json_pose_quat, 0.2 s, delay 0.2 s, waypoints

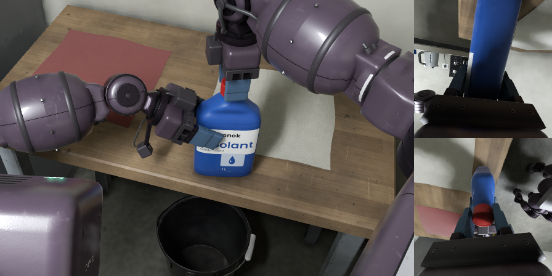R 749 -55 982, 1 -1 -100, -91 -42 -1, 38. L 742 -28 876, 23 -88 -42, 97 25 0, 57. Camera 129 -145 1519, 67 14 -73, 26 -96 5
{"right": {"position": [0.749, -0.055, 0.982], "rotation": [0.001, 0.842, -0.539, 0.007], "gripper": 0.038}, "left": {"position": [0.742, -0.028, 0.876], "rotation": [0.426, 0.514, 0.666, -0.332], "gripper": 0.057}}

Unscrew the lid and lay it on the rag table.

{"right": {"position": [0.748, -0.055, 0.982], "rotation": [0.004, 0.993, -0.119, 0.006], "gripper": 0.030}, "left": {"position": [0.743, -0.028, 0.876], "rotation": [0.423, 0.523, 0.659, -0.335], "gripper": 0.051}}
